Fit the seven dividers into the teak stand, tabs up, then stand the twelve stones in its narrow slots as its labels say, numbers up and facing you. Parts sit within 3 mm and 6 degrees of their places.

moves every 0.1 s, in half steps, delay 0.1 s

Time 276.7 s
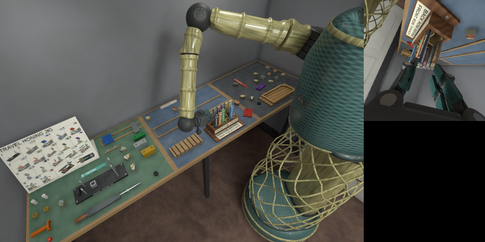C545 R521693448561548563427503568038e513567471

R455508545485562516500
R455512547487562518500
R456512551490562521500
R456514555494562521500
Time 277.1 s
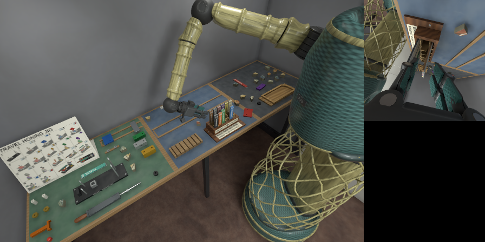C545 R511695458575562524466505594038e520567497

R453516557496562524500e554512609
R453518559498562524500e558514606
R452518563500564522500e559506592
R452520563502564523500e557506581
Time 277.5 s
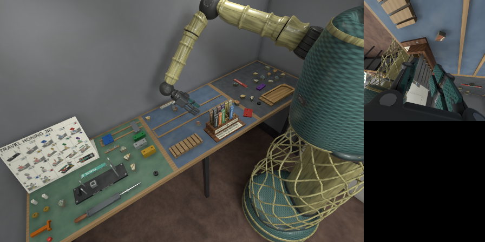C545 R500699470566574488511506599038e531570520

R452520563504562523500
R453520561506562521500
R453520561511562520500
R451520560513564519500
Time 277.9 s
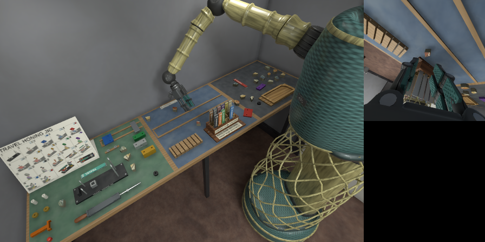C545 R489703484543583465555507583038e543571536

R451518560513564517500
R453520559516562515500
R453520557518562513500
R454520555519564509500
